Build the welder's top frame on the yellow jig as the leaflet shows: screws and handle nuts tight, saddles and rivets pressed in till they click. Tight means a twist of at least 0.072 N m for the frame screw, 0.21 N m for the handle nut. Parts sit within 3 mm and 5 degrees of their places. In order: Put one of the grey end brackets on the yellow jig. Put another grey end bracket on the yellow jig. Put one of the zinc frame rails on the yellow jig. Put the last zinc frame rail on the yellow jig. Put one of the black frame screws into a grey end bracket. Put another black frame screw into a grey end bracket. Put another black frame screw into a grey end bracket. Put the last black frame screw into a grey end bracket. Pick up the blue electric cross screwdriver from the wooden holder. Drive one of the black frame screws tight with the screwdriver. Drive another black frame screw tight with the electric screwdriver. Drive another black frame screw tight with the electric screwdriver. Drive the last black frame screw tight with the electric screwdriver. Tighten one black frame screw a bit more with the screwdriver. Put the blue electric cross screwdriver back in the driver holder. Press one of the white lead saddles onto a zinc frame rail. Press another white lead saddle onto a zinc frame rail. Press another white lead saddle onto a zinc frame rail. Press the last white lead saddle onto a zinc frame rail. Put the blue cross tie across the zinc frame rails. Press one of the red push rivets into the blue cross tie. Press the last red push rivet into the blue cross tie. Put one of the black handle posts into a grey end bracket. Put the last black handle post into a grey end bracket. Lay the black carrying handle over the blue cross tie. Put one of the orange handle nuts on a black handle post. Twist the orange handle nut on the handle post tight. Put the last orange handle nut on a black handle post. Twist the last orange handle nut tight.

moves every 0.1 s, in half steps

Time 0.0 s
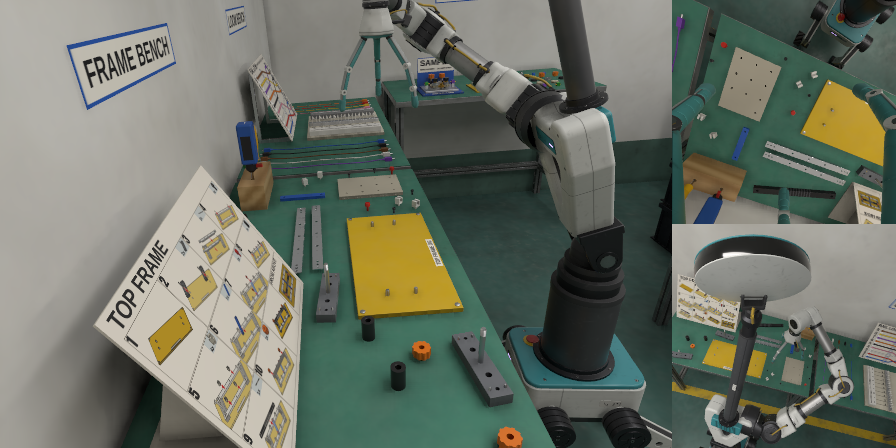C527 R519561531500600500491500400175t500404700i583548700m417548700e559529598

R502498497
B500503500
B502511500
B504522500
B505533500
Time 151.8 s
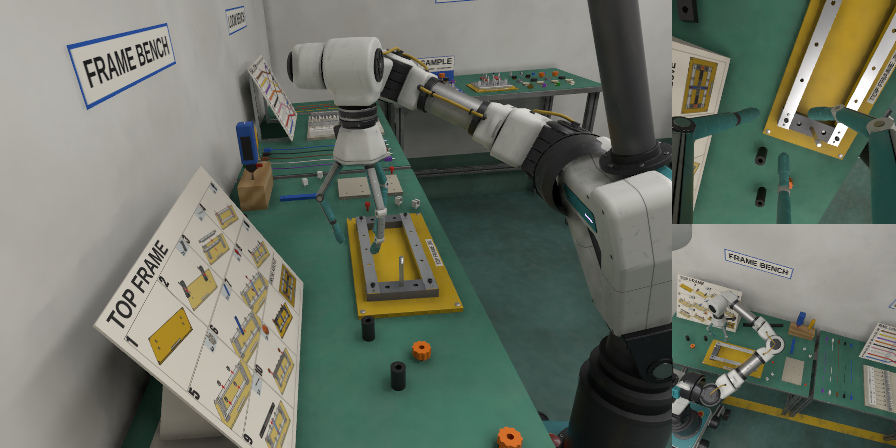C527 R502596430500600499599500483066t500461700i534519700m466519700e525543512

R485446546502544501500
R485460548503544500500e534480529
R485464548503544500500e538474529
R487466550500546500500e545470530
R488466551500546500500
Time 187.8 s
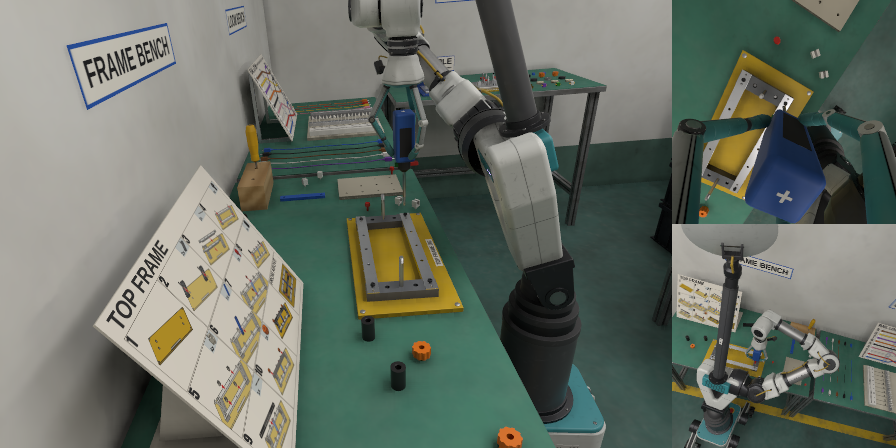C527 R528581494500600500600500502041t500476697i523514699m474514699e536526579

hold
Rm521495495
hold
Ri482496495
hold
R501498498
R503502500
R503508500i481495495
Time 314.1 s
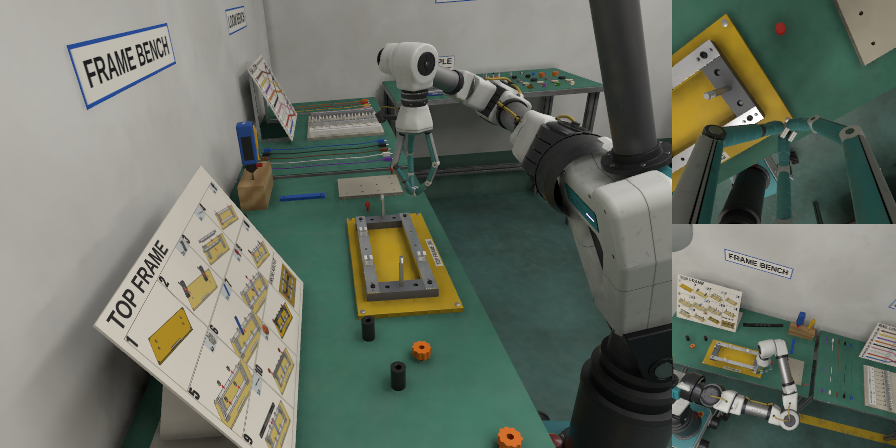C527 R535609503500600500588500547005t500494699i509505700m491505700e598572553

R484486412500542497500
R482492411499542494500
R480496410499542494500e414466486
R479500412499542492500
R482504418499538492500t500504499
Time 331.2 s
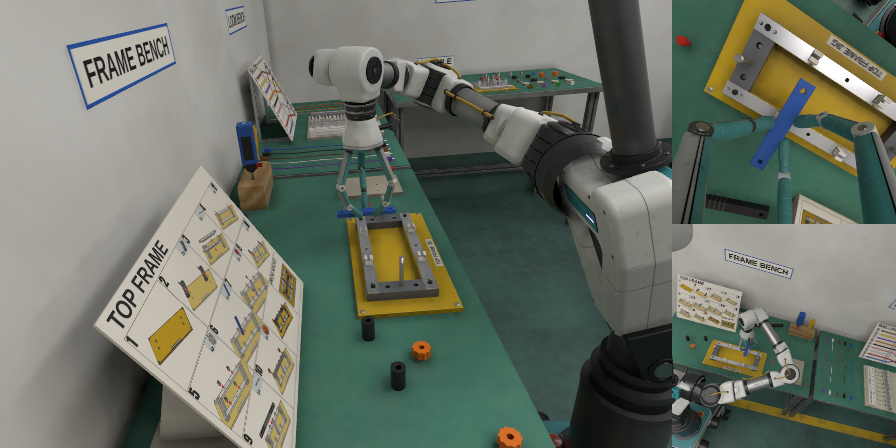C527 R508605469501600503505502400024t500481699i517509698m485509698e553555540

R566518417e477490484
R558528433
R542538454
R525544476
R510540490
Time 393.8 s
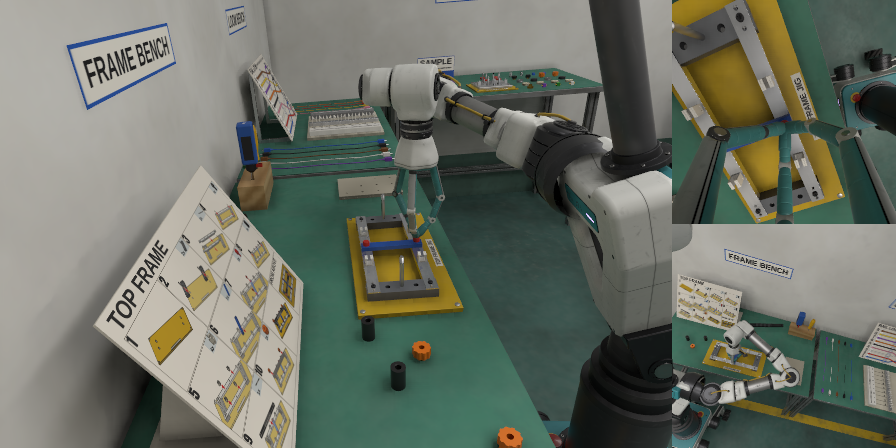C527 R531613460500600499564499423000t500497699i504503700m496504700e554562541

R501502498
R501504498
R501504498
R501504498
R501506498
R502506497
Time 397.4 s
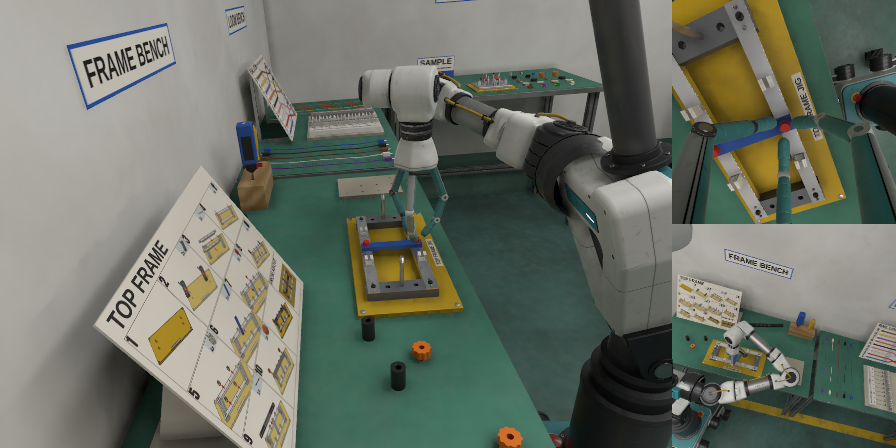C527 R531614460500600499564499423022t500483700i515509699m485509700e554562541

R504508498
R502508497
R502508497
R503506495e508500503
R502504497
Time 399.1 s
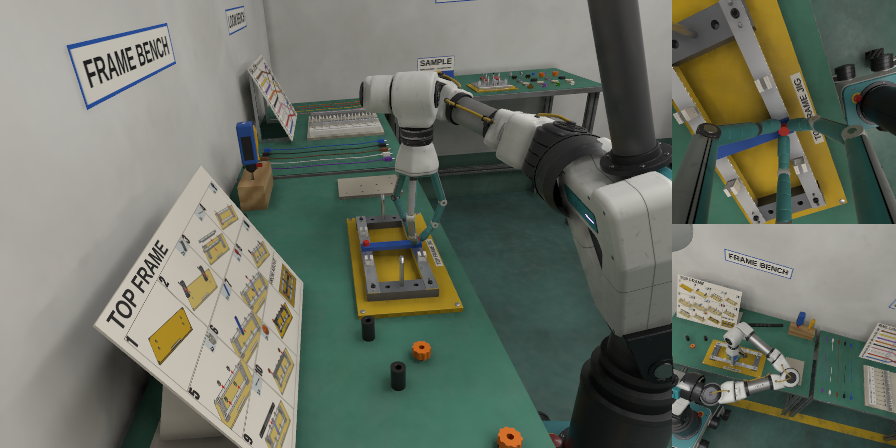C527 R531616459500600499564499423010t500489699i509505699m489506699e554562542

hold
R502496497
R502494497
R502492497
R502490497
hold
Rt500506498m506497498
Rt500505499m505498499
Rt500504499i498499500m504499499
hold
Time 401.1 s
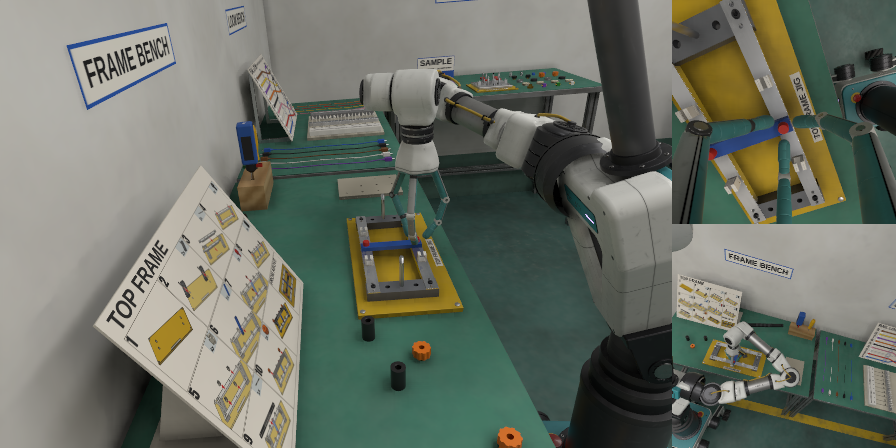C527 R531615459500600499564499423029t500478699i518510699m482511699e554562542

Rm498501500
Ri501501500
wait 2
R501490498t500498500i502501500m498501500
R500480497500498500500
R494470491500494500500
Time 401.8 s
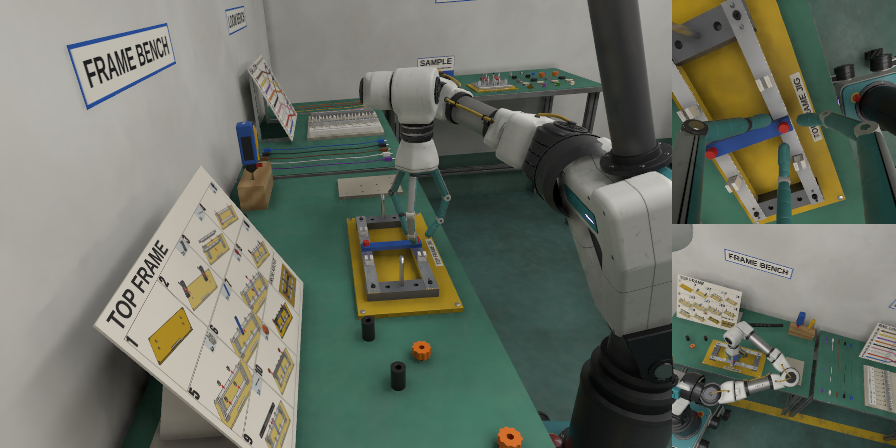C527 R531614459500600499564499423037t500475699i521512699m479513699e554561541

R486466482502488501500
R475466470502476501500
R464468457502466501500
R454472448500462500500
R446476442500460500500
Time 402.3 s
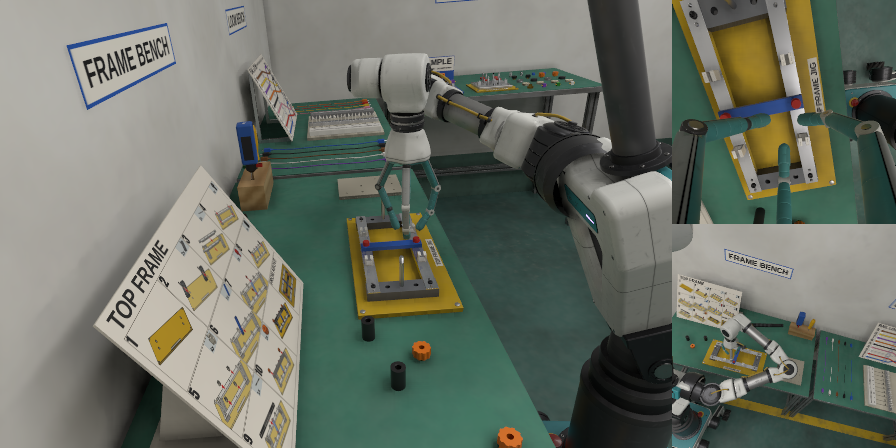C527 R524607453500600500577500437038t500475699i522513699m478513699e544558535

R440480436500460500500
R435484432500458503500e438484442
R433486428500458503500e448470441
R433488425499458502500e452466439
R443494418499460502500
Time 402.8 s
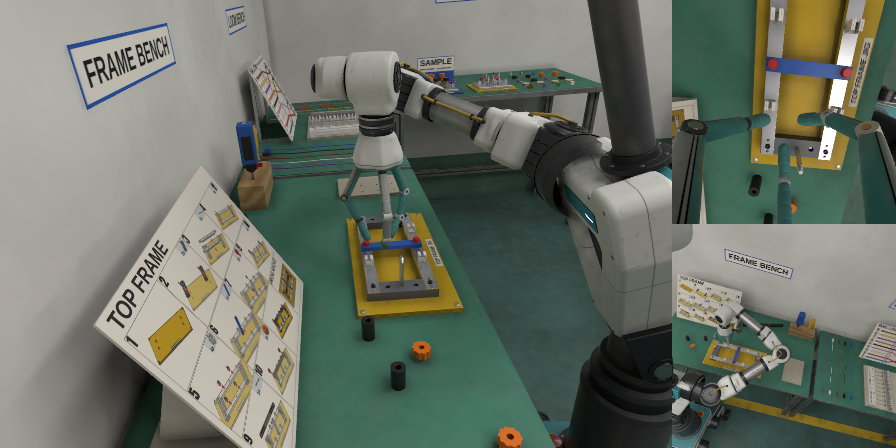C527 R509604439500600500594500465038t500475699i522513699m478513699e529552521

R456502410499460502500
R471508399499460502500
R484512391499460502500
R492520391499464502500
R495526401499470502500
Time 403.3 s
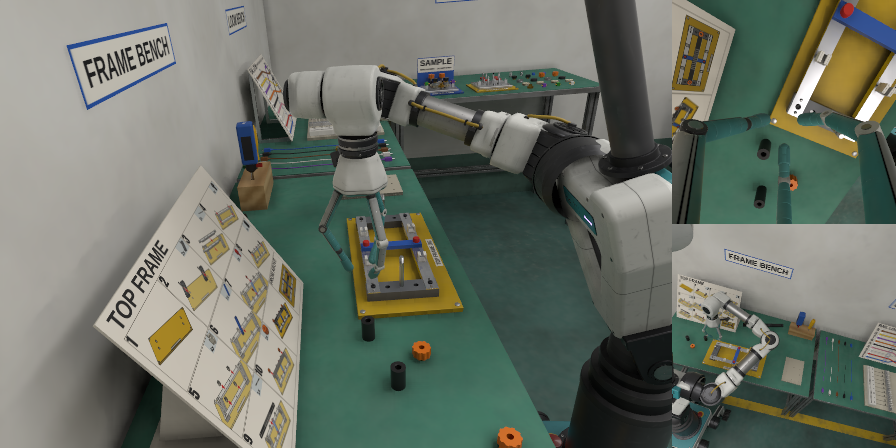C527 R502606419501600500600499492038t500475699i522513699m478513699e516551501

R501530415499478502500
R505534427499484502500
R506532443499488502500
R506524457500492500500
R504512473
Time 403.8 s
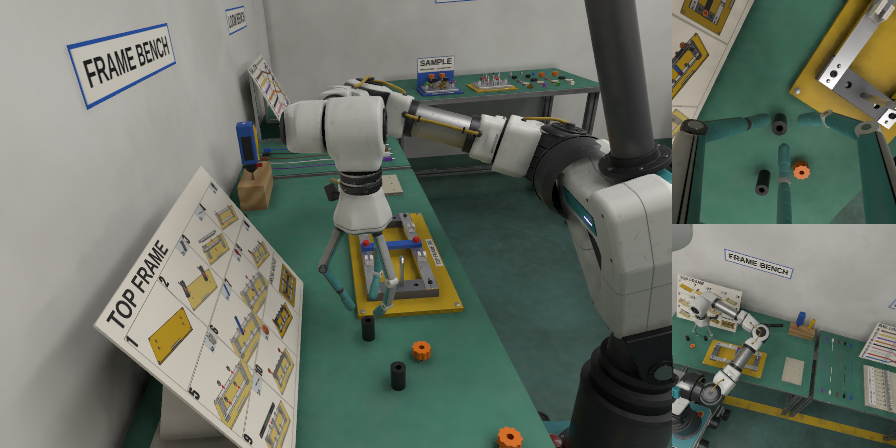C527 R501613402500600500600500508038t500475699i522513699m478513699e509553488

hold
hold
hold
R501510498
R500524497
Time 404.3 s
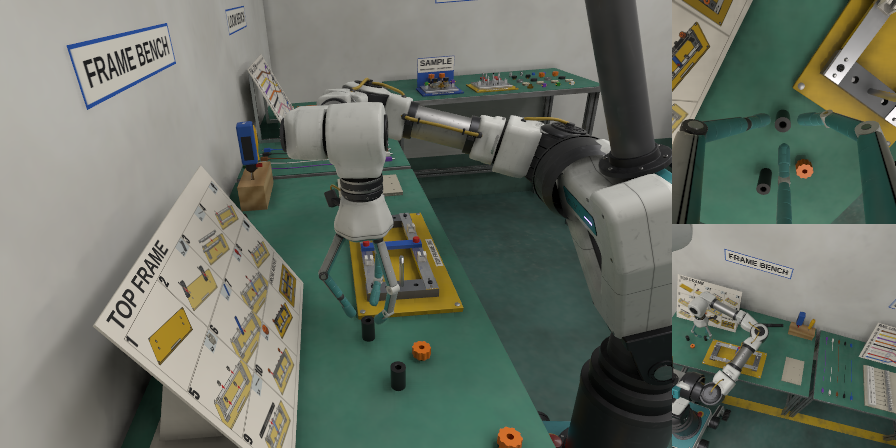C527 R501615400500600500600500508038t500475699i522513699m478513699e508554487

R501534496e499514504
R501534496
R502526497
R501520498
R501514498
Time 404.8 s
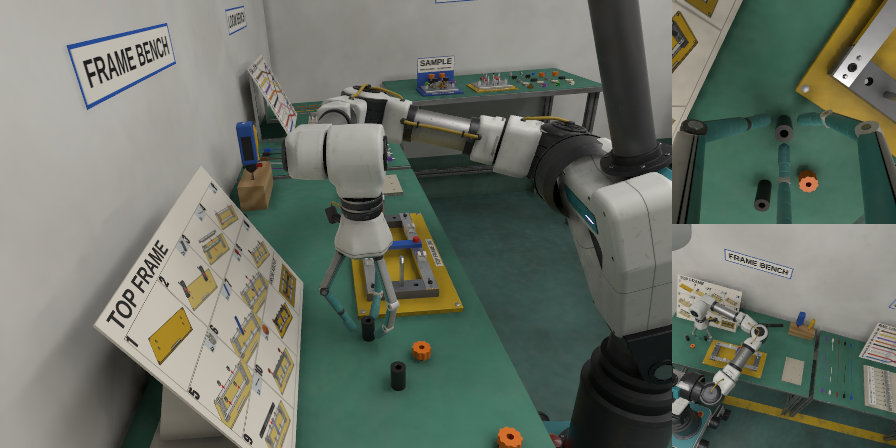C527 R501622400501600500600499508038t500475699i522513699m478513699e508557487

R501510498
R501506498
hold
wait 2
Rt500502500i498499500m502499500
Rt500504500i496497500m504498500
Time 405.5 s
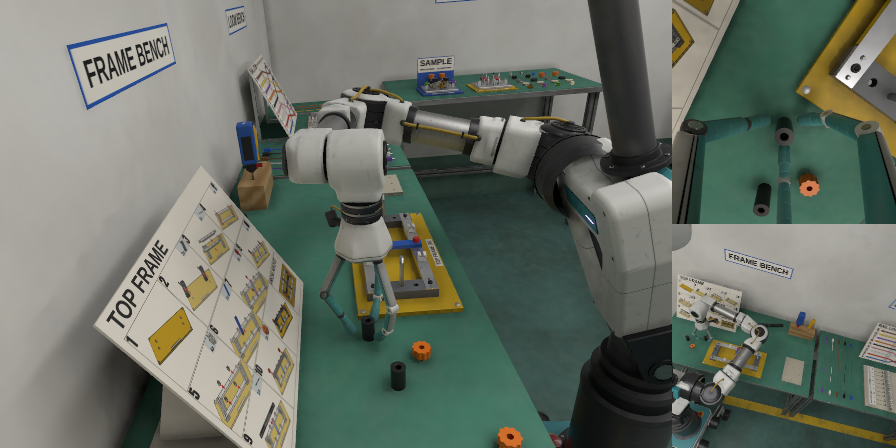C527 R501623400500600500600500508038t500475699i522513699m478513699e508557487

Rt500504500
Rt500504500i496498500m504498500
Rt500504500i496498500m503498500
Rt500504500i496498500m503498500
Rt500504500i496498500m503498500
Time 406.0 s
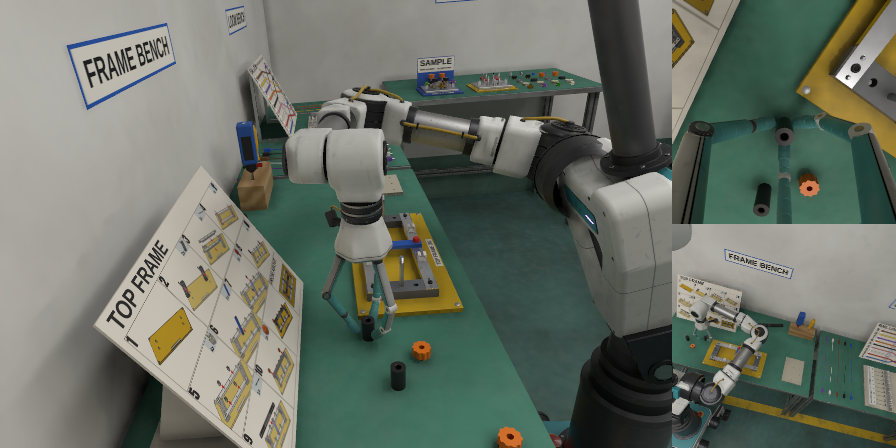C527 R501623400500600500600500508023t500482699i515509699m484509699e508557487

Rt500504500i496498500m503498500
Rt500504500i496498500m503498500
Rt500501500i499499500m501500500
Rt500504498i494496497m506497498
Rt500506498i491495496m509495497
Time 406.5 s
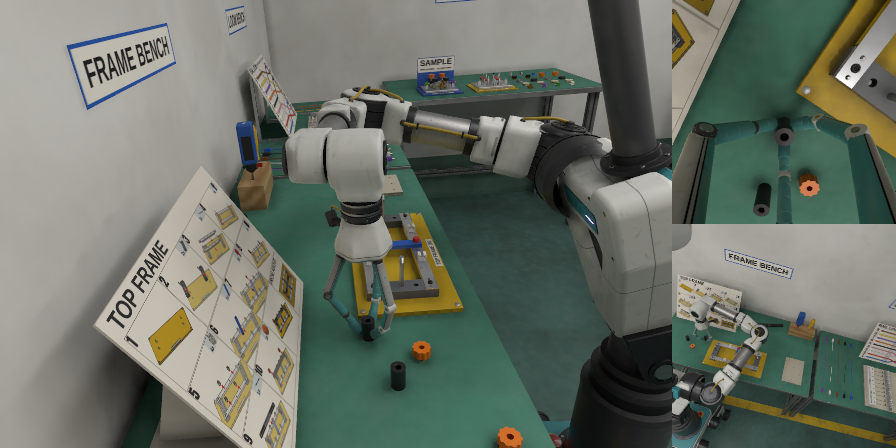C527 R501623400500600500600500508018t500485699i513507700m486509699e508557487

Rt500506498
Rt500506498m509494497
R504498498i491496497
hold
hold
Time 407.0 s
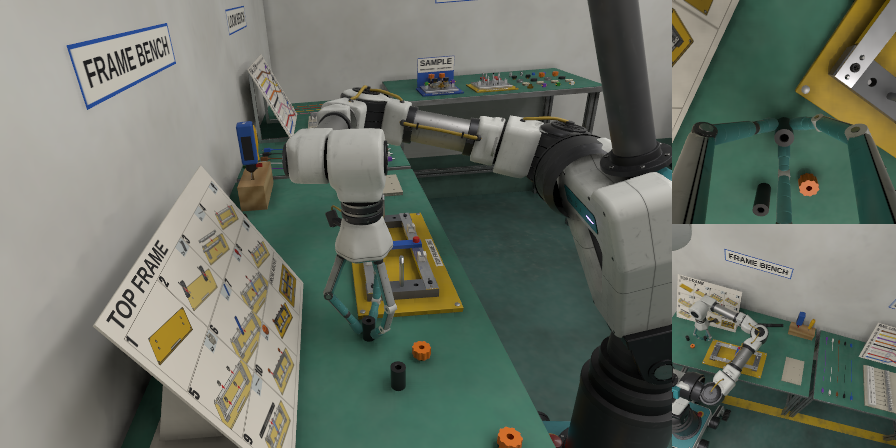C527 R501623400500600500600500508017t500486699i512507699m486508699e508557487

hold
R501490498
R501482498
R501468498
R504456501
R513432516
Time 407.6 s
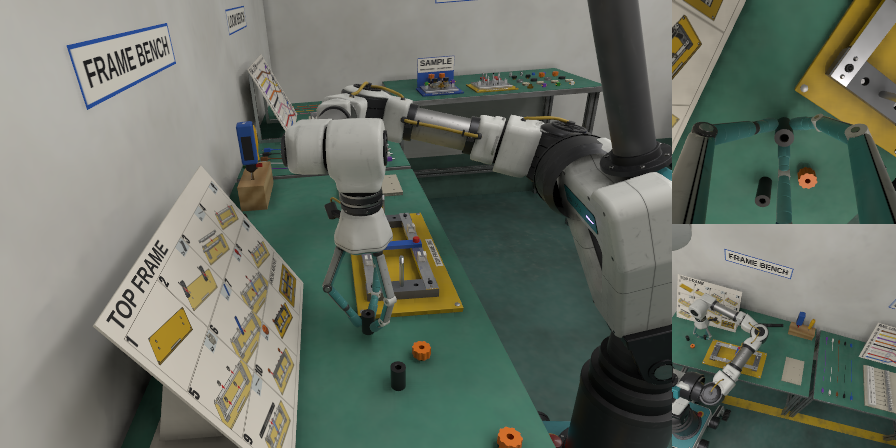C527 R501619400500600500600500508017t500486699i512507699m486508699e508555487

R522412535498500499500
R531404549497500498500
R537414558497500498500
R546436567
R552458571
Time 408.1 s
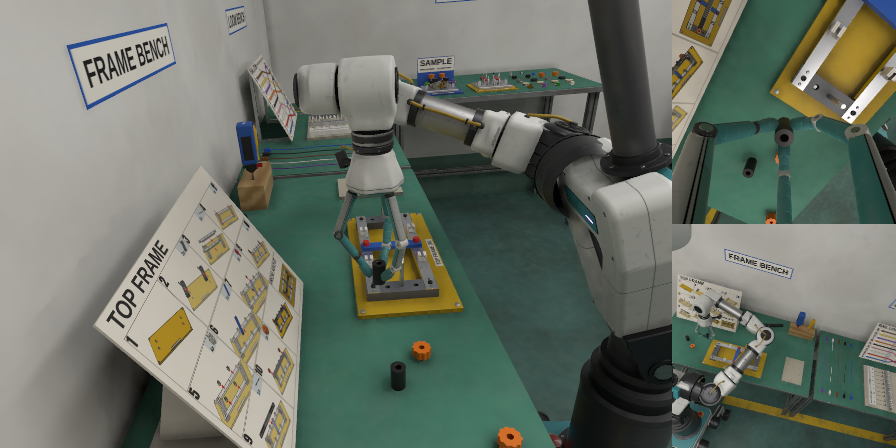C527 R507602409501600498600499508017t500486699i512507699m486508699e515548497

R551474570
R545486561
R534498546
R524506529
R516510516
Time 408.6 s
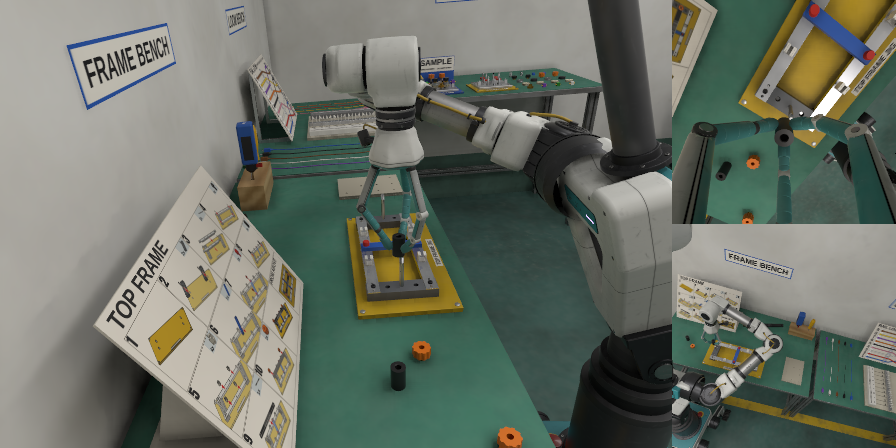C527 R516598423501600497600499508017t500486699i512507699m486508699e521549509

R510510510
hold
hold
hold
hold
R501500498
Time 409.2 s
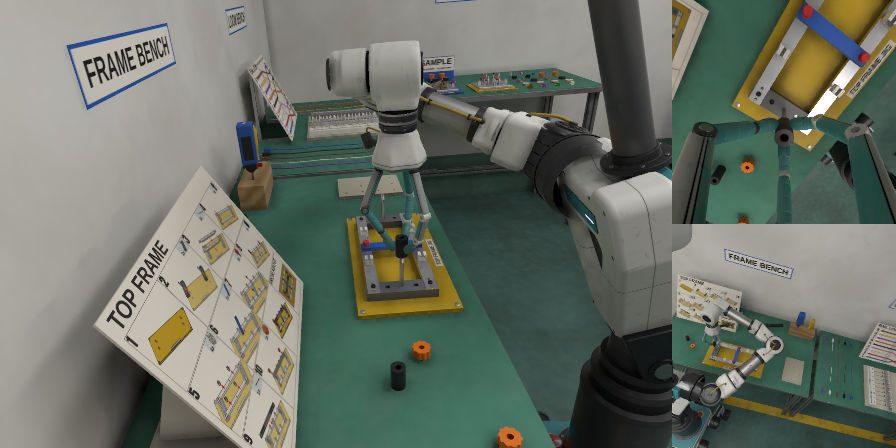C527 R518600425502600498600499508017t500486699i512507699m486508699e522550511

R501502498t500505499i491497498m510495497
R501504498
R503504500
R504504498
R502504497
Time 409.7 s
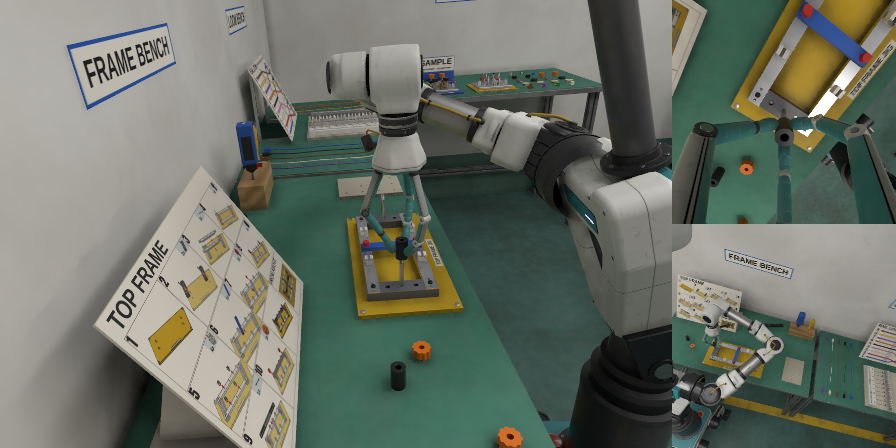C527 R518601425502600498600499508017t500486699i512507700m486508699e522550511

R502506497
hold
R501502498
R501500498
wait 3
R502502497
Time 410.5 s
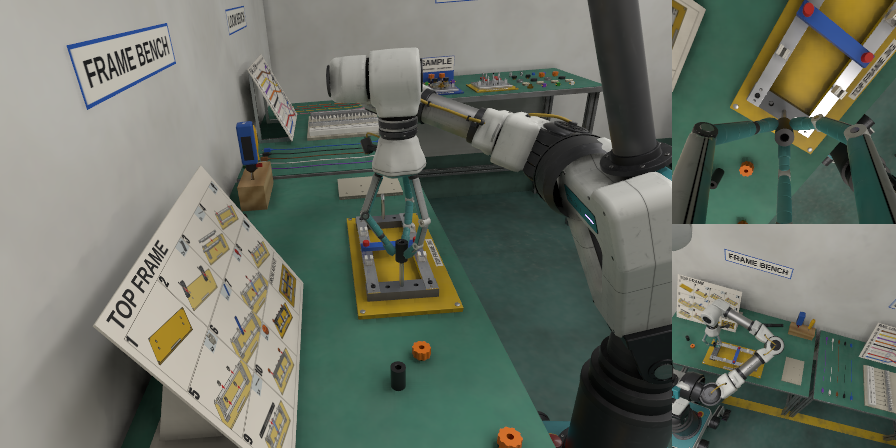C527 R518602425502600498600499508017t500486699i512507700m486508699e522551511

R502508497
R504512498
R504514498
R504516498
R502518497t500505499i492497497m509494496
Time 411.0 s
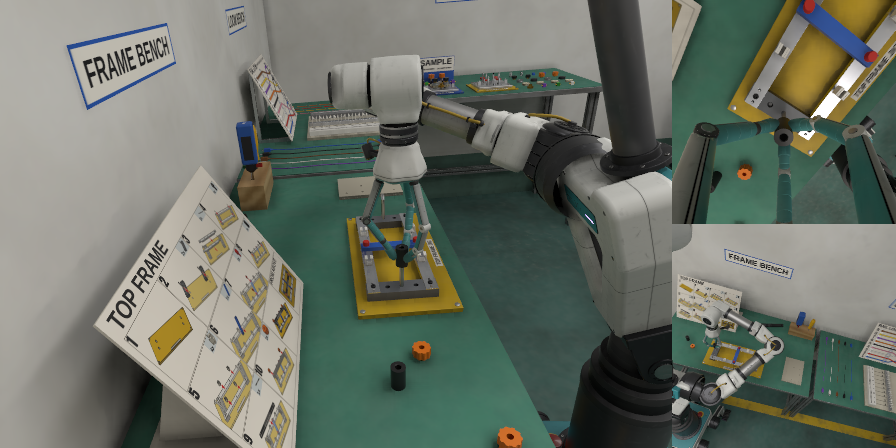C527 R518605425501600498600499508011t500488699i509506699m489507699e522553511

R501520498t500505498i494496497m506496497
R501520498m506496498e505510511
R501520498m506497498
R501520498
R502520497t500504499i494497498m507496497
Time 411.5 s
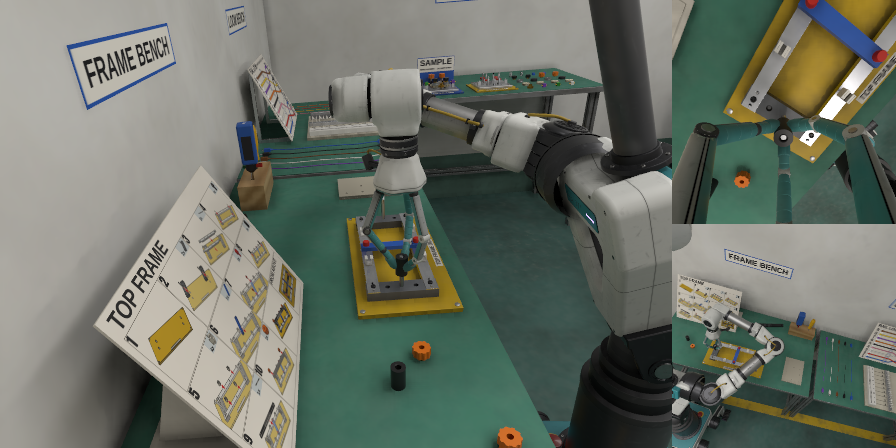C527 R518610425501600498600499508010t500489698i509505698m489507699e522554512

R501520498
R501520498
R501518498
R501516498
R502512497
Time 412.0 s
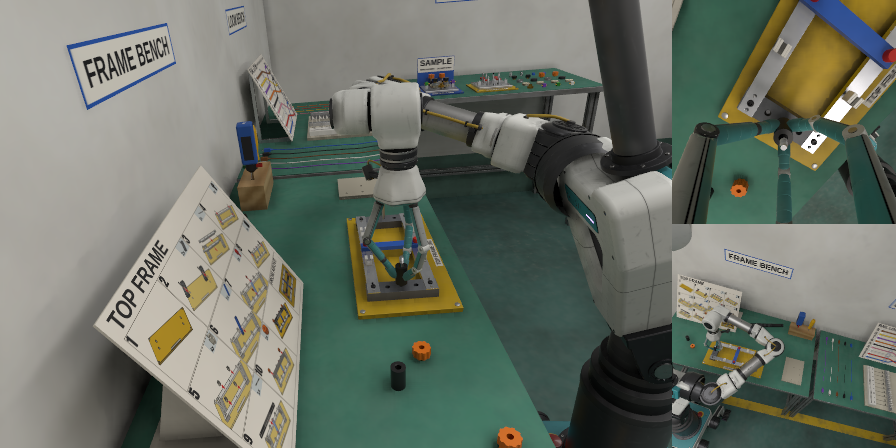C527 R518615425502600498600499508010t500489698i509505698m489506698e521557512

R502510497
R501508498i493498498m507496498
R501504498
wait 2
Rt500502500i497499499m504498499
Rt500499500i500499500m500499500
Ri501501500m499500500
Rt500498500i502501500m498501500
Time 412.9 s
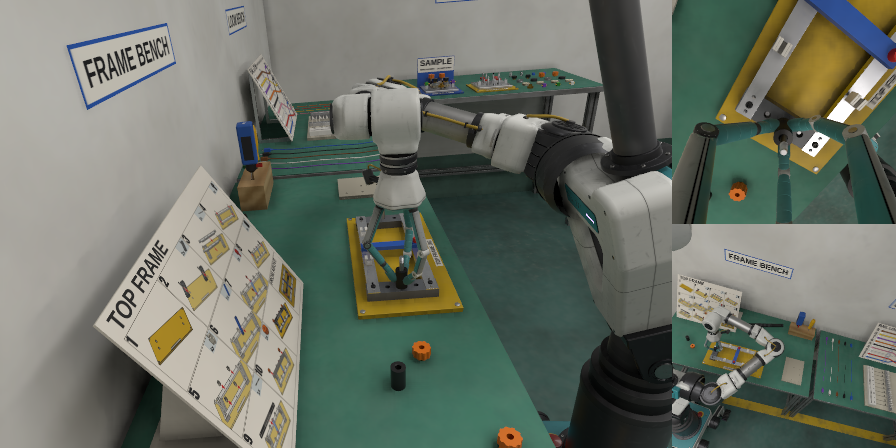C527 R518616425502600498600499508013t500487698i510506699m488507699e521558513

Rt500498500i502502500m498501500
Rt500497500i502502500m498502500
Rt500491500i509505500m493504500
Rt500490501i510505501m493504501
Ri508504501m494503501
hold
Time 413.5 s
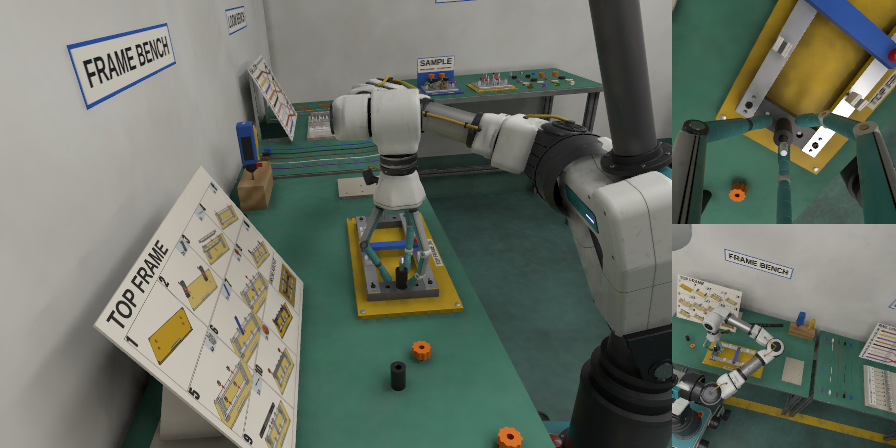C527 R518617425502600498600499508034t500476699i520512699m480512700e521558513

Rt500499500
Rt500499500i501501500m499501500
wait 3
R502486497
R502470497
R502448497
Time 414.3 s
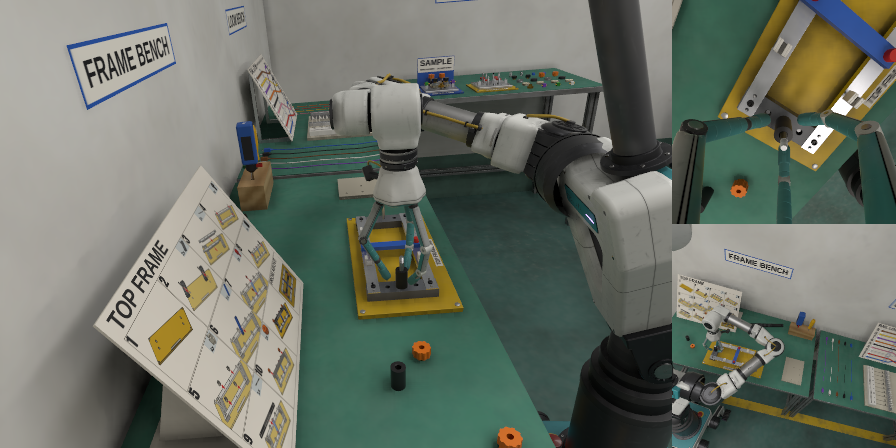C527 R518614425501600498600499508038t500475699i522513700m478513700e521557512

R503436495
R501432481502500501500
R497440459
R491460430503500502500
R489482409503500502500e461470413
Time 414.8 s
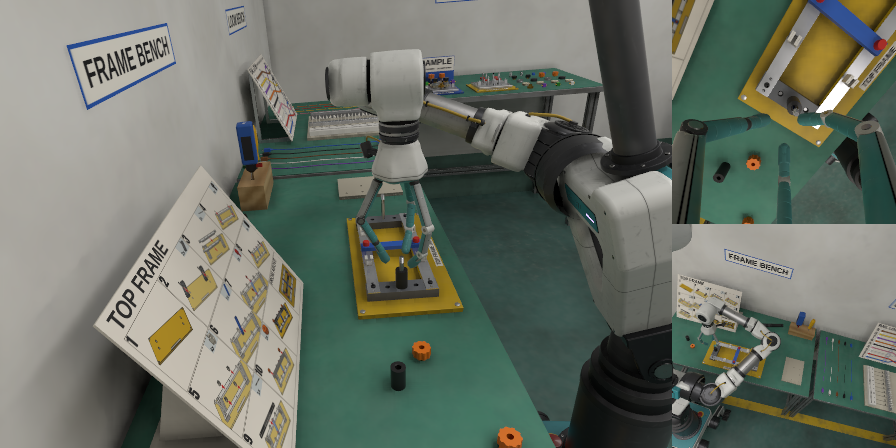C527 R517602417501600499600499508038t500475699i522513700m478513700e518549505

R486504392
R483518385
R483524382
R486526382
R489528391
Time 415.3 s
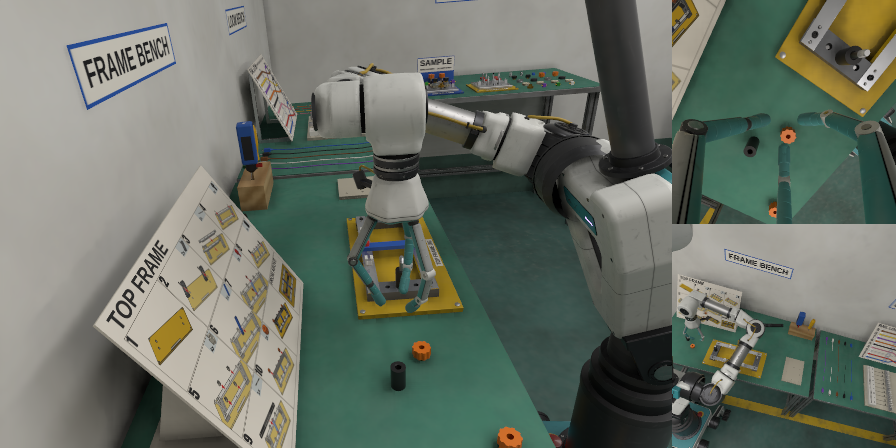C527 R513606392501600500600499508038t500475699i522513700m478513700e509546481

R491530403
R490532417
R492532428
R495528442
R497520456
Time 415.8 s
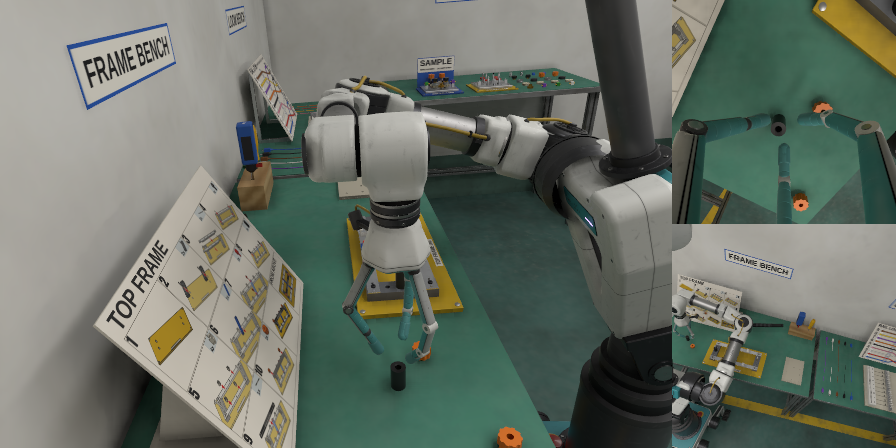C527 R510613375500600500600499508038t500475699i522513700m478513700e505549463

R499510474
R501504488
hold
hold
hold
R501510498
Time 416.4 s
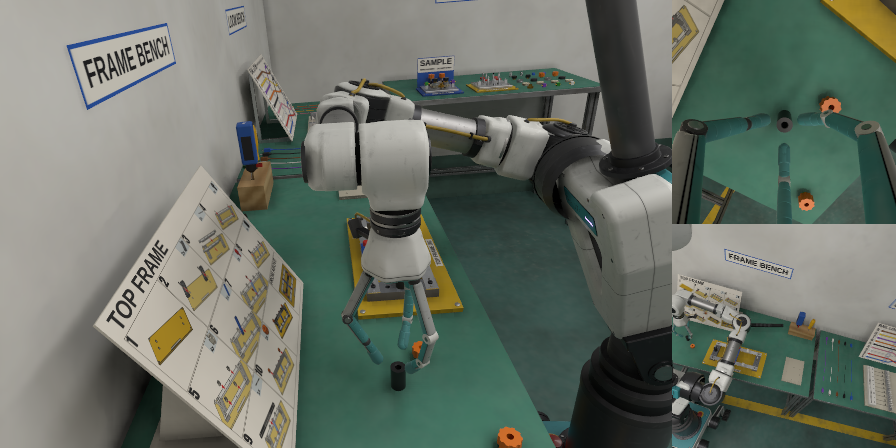C527 R510614373500600500600500508038t500475699i522513700m478513700e505549461

R503522500
R504532498
R504532498
R504526498
R503518500
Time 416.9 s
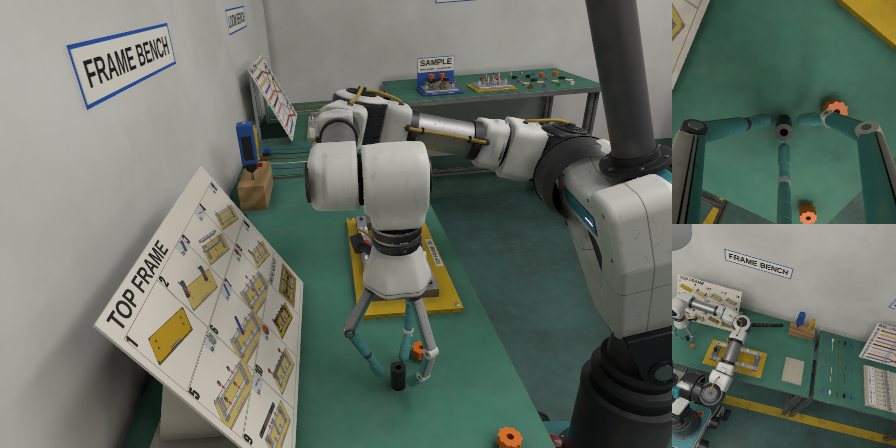C527 R510621373500600500600500508038t500475699i522513700m478513700e504553461

R501514498
R501512498
hold
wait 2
Rt500502500i498498500m503498500
Rt500504500i496497500m505497500
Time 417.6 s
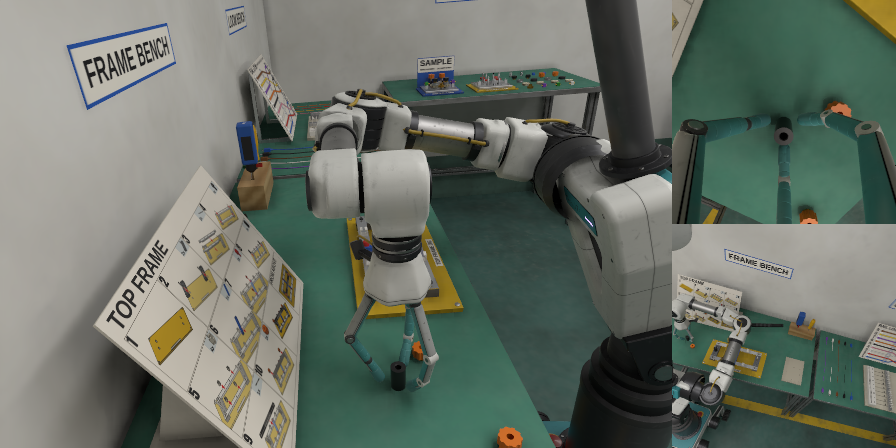C527 R510623373500600500600500508037t500475699i522512700m479513700e504554461

Rt500504500
Rt500504500i495498500m505497500
Rt500504500i495498500m505497500
Rt500504500i496498500m505497500
Rt500504500i496497500m505497500
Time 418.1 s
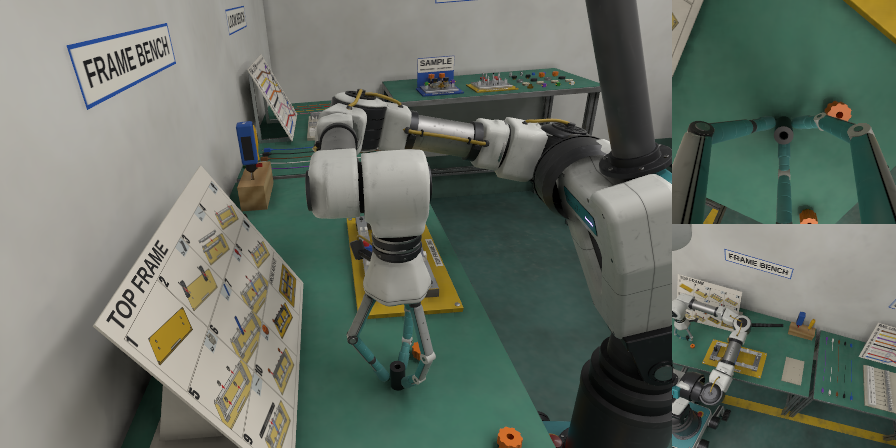C527 R510623373500600500600500508021t500482699i514509700m487508700e504554461

Rt500504500i496497500m505497499
Rt500501500i498499499m502499499
Rt500504498i493497497m507496497
Rt500506498i491495496m510494496
hold
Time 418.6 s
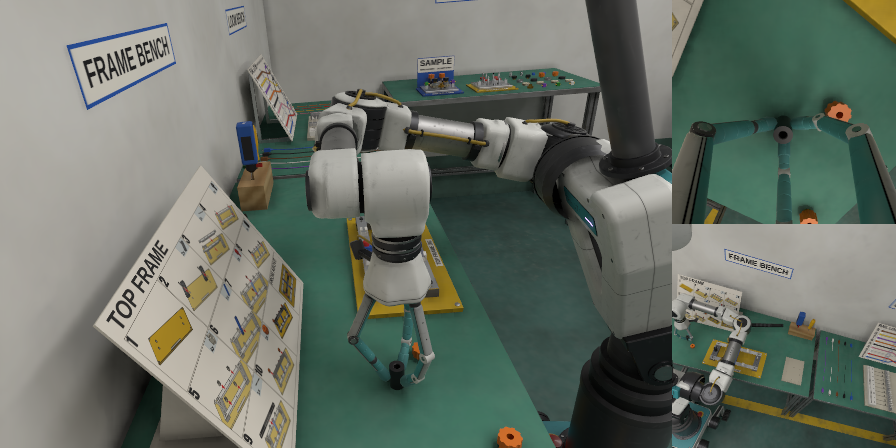C527 R510623374500600500600500508017t500484699i513508699m488507700e504554461

hold
R502490497t500506498
R501480498
R502466501
R499454512
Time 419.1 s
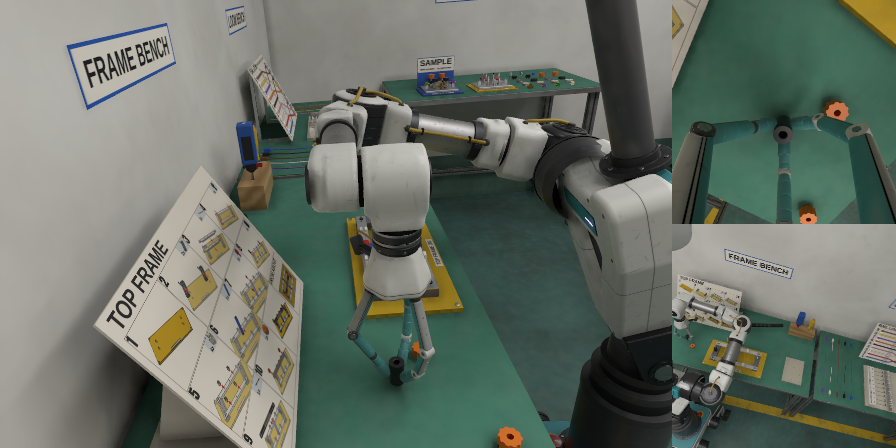C527 R510620374500600500600500508017t500484699i513507699m489507700e504553461

R493438541
R484428574
R480432601e521476601
R483442613
R487452621
